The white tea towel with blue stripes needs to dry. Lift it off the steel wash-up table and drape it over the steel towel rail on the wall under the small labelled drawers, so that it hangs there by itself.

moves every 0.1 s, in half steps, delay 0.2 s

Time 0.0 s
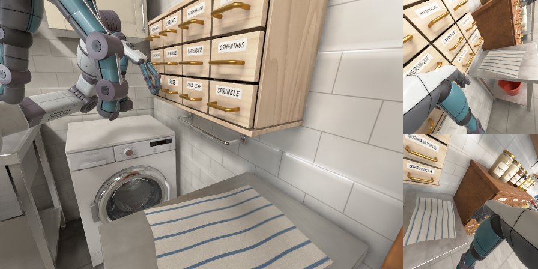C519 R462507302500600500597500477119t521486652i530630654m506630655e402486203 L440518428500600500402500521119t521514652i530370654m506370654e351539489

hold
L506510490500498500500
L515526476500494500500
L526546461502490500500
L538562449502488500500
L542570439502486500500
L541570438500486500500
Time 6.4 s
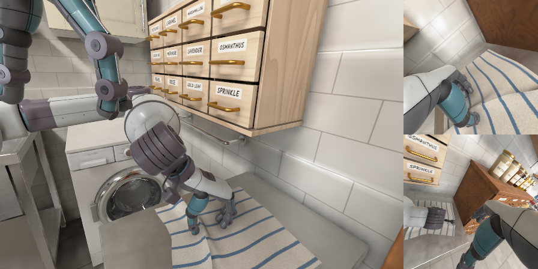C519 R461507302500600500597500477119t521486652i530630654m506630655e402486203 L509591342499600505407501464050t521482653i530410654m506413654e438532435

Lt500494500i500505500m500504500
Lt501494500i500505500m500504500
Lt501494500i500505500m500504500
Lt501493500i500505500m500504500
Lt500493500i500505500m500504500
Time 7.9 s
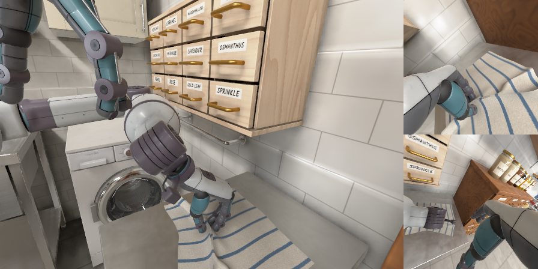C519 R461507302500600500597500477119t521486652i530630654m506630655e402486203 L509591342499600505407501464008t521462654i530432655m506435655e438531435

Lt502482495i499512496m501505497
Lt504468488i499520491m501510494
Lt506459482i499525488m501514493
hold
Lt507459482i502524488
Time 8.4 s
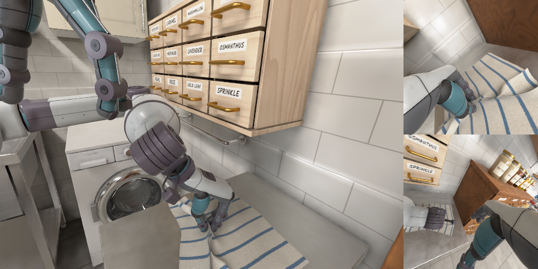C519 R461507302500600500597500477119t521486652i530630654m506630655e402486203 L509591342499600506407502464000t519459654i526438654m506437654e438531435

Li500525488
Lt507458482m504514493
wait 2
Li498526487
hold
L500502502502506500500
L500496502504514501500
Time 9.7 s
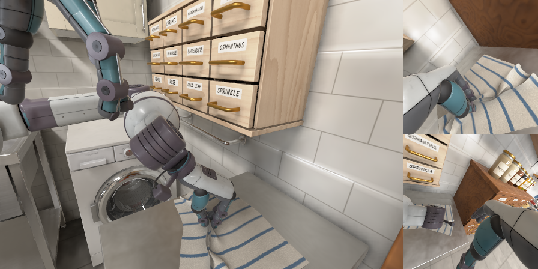C519 R462507302500600500597500477119t521486652i530630654m506630655e402486204 L510586343501599515401503485000t520459654i530438655m503438655e437529437

L502472502515532501500
L502474502516530498500
L500472502518528498500
L501472504520526496500
L503472503521526493500e497490503
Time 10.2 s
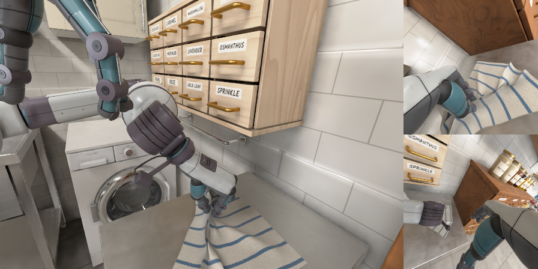C519 R462507302500600500597500477119t521486652i530630654m506630655e402486203 L510579344507595530401503515000t520459654i530438655m503438655e435524438

L503474503523526493500
L501476506523524491500
L501474506524522489500
L501476506526520488500
L501474506526520486500
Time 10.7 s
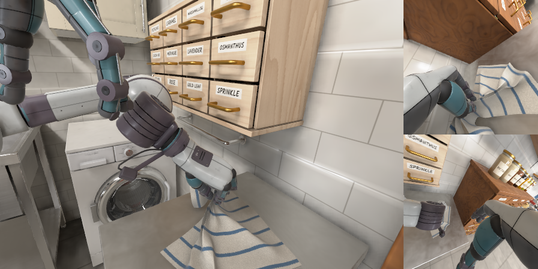C519 R462507302499600500597500477119t521486652i530630654m506630655e402486203 L512571346524585546408505539000t520459654i530438655m503438655e434520439

L502476508528520486500
L502476508528520486500e493492508
L502478508526522486500
L504478509526520486500
L504478509526520486500t506457481
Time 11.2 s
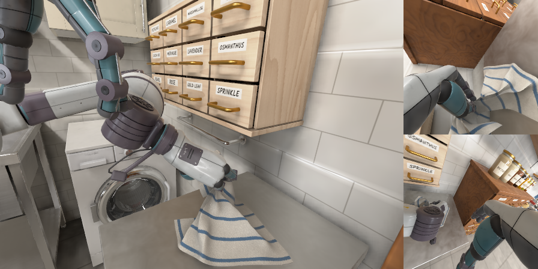C519 R462507302500600500597500477119t521486652i530630654m506630655e402486203 L513563348545567558418505557000t521459654i530438655m503438655e432516440

L508478517525518484500
L514482528525516484500
L526484541523514485500
L534488552521512483500e473516535
L543492564518508482500e470522539
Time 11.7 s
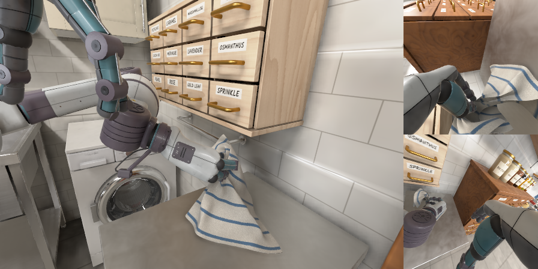C519 R462507302500600500597500477119t521486652i530630654m506630655e402486203 L518557355563545563429501570000t521459654i530438655m503438655e427515445

L551494573518506482500e468522540
L554494578518506482500e467524538
L552496579516506482500e466524538
L552494579516506480500e469524534
L552494579518506480500e470524531
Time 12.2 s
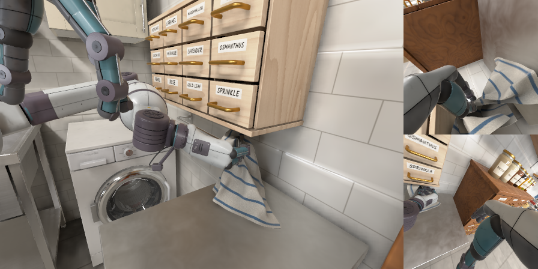C519 R462507302500600500597500477119t521486652i530630654m506630655e402487204 L532554374573522565434500575000t521459654i530438655m503438655e419521456

L548496569515504482500e477518524
L537498555511504487500e483516516
L523498532508504492500e487512513
L509500512
hold
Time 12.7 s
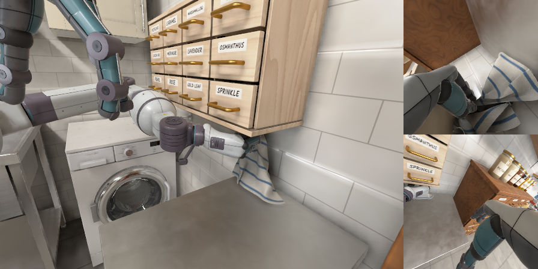C519 R462507302500600500597500477119t521486652i530630654m506630655e402487203 L543552390577504563436500577000t521459654i530438655m503438655e413525461

hold
hold
hold
hold
hold
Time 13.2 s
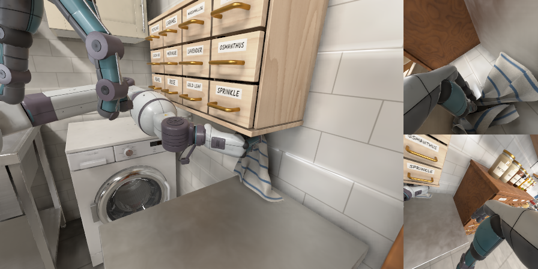C519 R462507302500600500597500477119t521486652i530630654m506630655e402487204 L544552390577504563437500577000t521459654i530438655m503438655e413526462

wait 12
L488500519
L474500541
L459498562
L449498577500502500500
L447500584
L449502583500502500500
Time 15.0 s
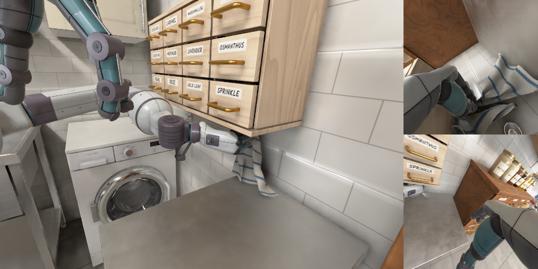C519 R462507302499600500597501477119t521486652i530630654m506630655e402487203 L537552400578504563437500578000t521459654i530438655m503438655e400529471

L448500581498502500500
L446500582
L446500580500502500500
L445502576
L441502568500502502500
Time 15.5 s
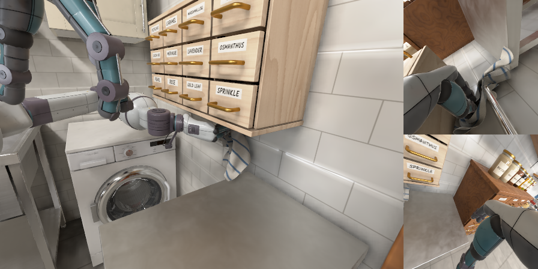C519 R462507302499600500597501477119t521486652i530630654m506630655e402487203 L523552423579505561438500579000t521459654i530438655m503439655e374540484

L435500559e407540516
L431498550498500500500e407534513
L430500544498500500500e408534508
L432498544e409532504
L438500544498502502500
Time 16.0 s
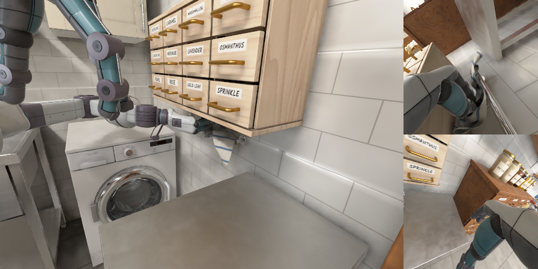C519 R462507302499600500597500477119t521486652i530630654m506630655e402487203 L505552439580506560440500580000t521459654i530438655m503439655e348552488

L456502543
L479504546498502502500
L504504546498502502500
L518508545498504502500
L524508544498504502500
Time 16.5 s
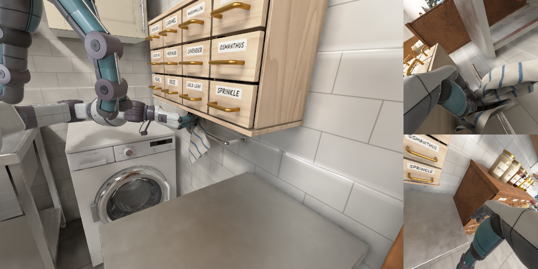C519 R461507302500600500597500477119t521486652i530630654m506630655e402486203 L494553452581508558441500581000t521459654i530438655m503439655e332555488

L524508542497504503500
L520512534497504503500
L518518527498504502500
L515516519498504502500
L509512514
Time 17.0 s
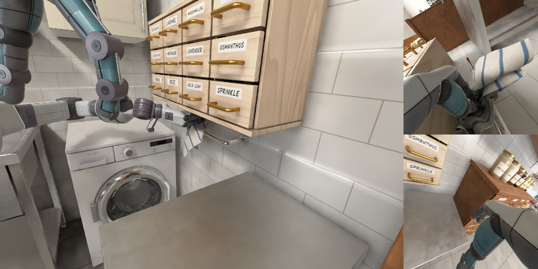C519 R461507302500600500597500477119t521486652i530630654m506630655e402486203 L500556462583511555445500583000t521459654i530438655m503438655e333552489

L504506507
hold
L500502500
hold
hold
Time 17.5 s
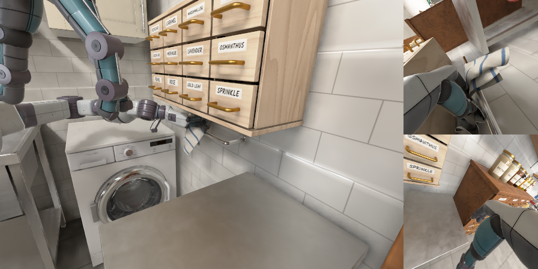C519 R461507302500600500597500477119t521486652i530630654m506630655e402486203 L501558464583512554446500584000t521459654i530438655m503438655e334551489

hold
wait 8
Lt503471489i499514494m503502497
Lt494521500i499491502m501490500
Lt494522500m502490500
Lt495523500m502489501
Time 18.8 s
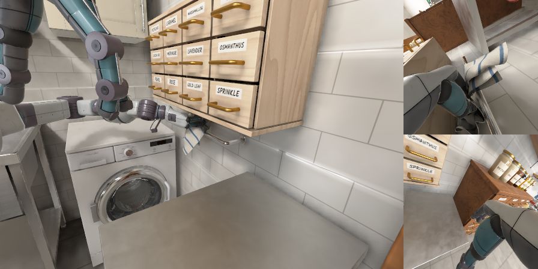C519 R461507302500600500597500477119t521486652i530630654m506630655e402486203 L501558464583513554446500584001t520458654i529438655m504436655e334551489

Lt498512499i500491501m502487502
L500500500500502500500i500491501m501487502
Lt500501499i500491500m500486501
Li500491500m500486501
Li501491500m500485501
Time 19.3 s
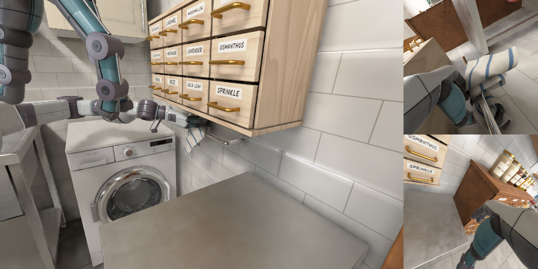C519 R462507302500600500597500477119t521486652i530630654m506630655e402486203 L501558464584513553446500584042t515482653i529423657m507416657e334550489

Li501491499m500485500
Li501491499m500485499
Li500491499m499486499
Li500488499m499485498
Li500487499m500486498
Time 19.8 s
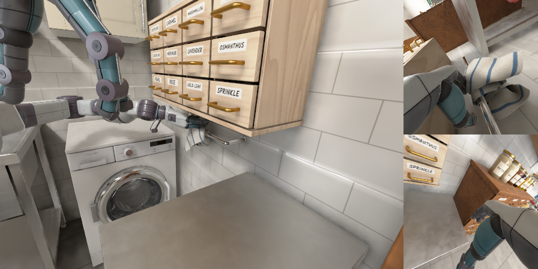C519 R462507302500600500597500477119t521486652i530630654m506630655e402486203 L501558464584513553447500584061t515482652i530409656m506392657e334550489

Lm500491498
hold
hold
hold
hold
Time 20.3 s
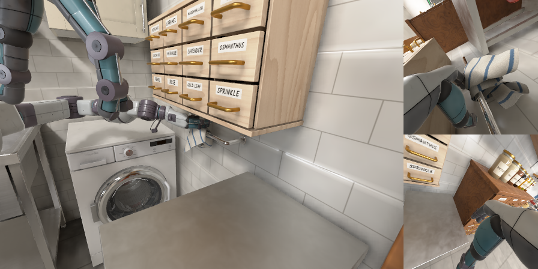C519 R462507302500600500597500477119t521486652i530630654m506630655e402486203 L501558464584513553447500584076t515482652i530395655m506376655e334550489

hold
hold
hold
hold
hold
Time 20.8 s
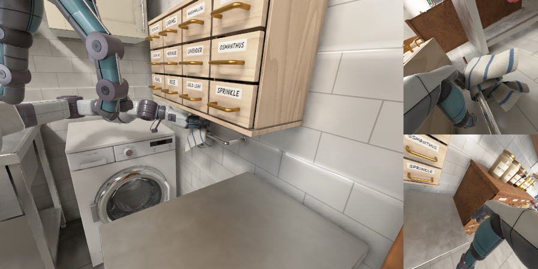C519 R462507302500600500597500477119t521486652i530630654m506630655e402486203 L501558464584513553447500584076t515482652i530395655m506376654e334550489

hold
hold
hold
hold
L498492498503500497500t507511501i500495500m500515500
